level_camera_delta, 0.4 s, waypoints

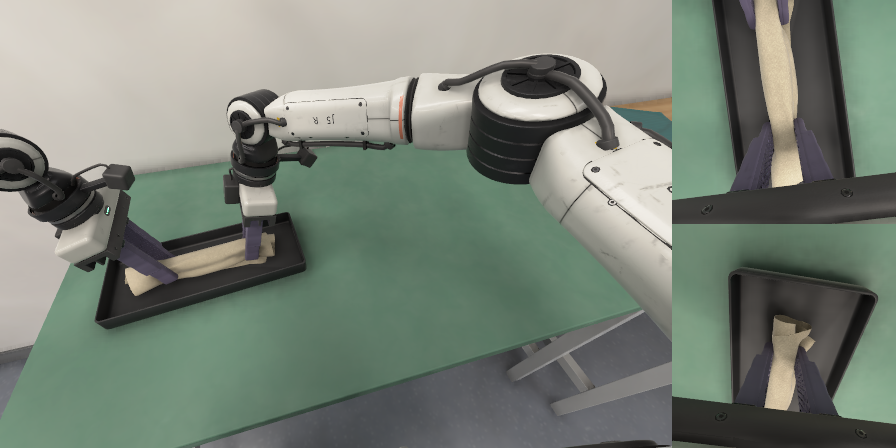R -165 430 332, -24 97 -9, 34 0 -94, 27. L -304 429 282, 24 97 9, 34 0 -94, 27. Base. Camera 453, 0 74 67, 100 0 0

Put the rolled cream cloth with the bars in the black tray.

R501501502500500500518 L501501501500500500518 B500500500
